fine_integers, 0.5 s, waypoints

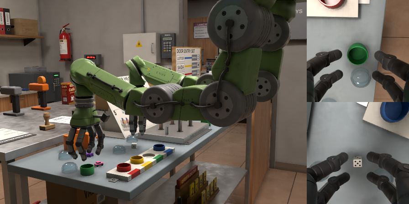R 575 -174 935, 0 0 -100, -38 93 0, 27, tips 18 -22 147, 18 21 147, -18 22 147, -18 -21 147. L 577 138 931, 0 0 -100, 1 100 0, 49, tips 18 32 146, 18 -32 146, -18 -32 146, -18 32 146. Base. Camera -88 897 1241, 48 -87 -15, -88 -48 -2
57537,-17444,93463,6070,-30781,26,2714,1831,-2173,14706,1842,2141,14672,-1842,2193,14654,-1842,-2145,14682,57691,13834,93056,94,31374,74,4881,1843,3243,14623,1842,-3238,14620,-1842,-3241,14624,-1842,3208,14619,0,0,0

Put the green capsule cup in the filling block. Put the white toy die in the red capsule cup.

57712,-17348,90863,6071,-30782,28,2695,1831,-2170,14710,1842,2177,14682,-1842,2293,14685,-1842,-2180,14691,57691,13834,90456,98,31372,88,4882,1844,3345,14620,1842,-3293,14612,-1842,-3290,14615,-1842,3215,14613,-21,11,-2
